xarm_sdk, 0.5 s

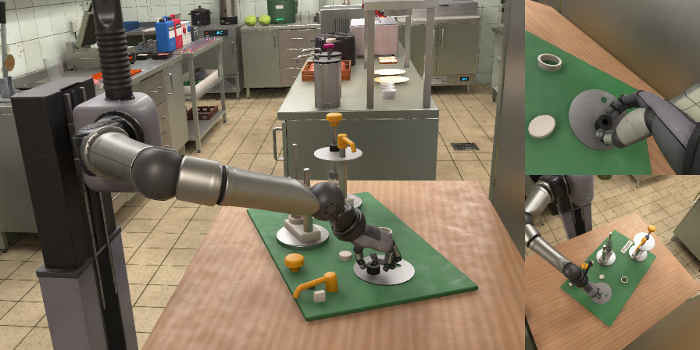R 623 -193 32, -3 30 -95, 99 11 0, 30, tips 13 19 104, 20 61 105, 5 62 105, -8 34 55. Base. Camera 598 -1201 583, -17 93 -34, 98 17 -5
arm.set_servo_cartesian([622.8, -192.8, 32.3, 180.0, -17.7, 96.2])
arm.set_gripper_position(315)
arm.move_thumb(12.9, 18.9, 104.4)
arm.move_index(19.8, 61.1, 105.3)
arm.move_middle(5.3, 61.5, 105.1)
arm.move_ring(-8.4, 34.1, 55.1)
base.move(0.0, 0.0, 0.0)

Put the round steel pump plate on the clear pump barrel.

arm.set_servo_cartesian([622.6, -191.4, 26.9, 180.0, -17.7, 96.3])
arm.set_gripper_position(45)
arm.move_thumb(14.8, 40.7, 98.3)
arm.move_index(18.7, 49.9, 102.9)
arm.move_middle(5.3, 51.0, 102.0)
arm.move_ring(-8.3, 33.9, 52.2)
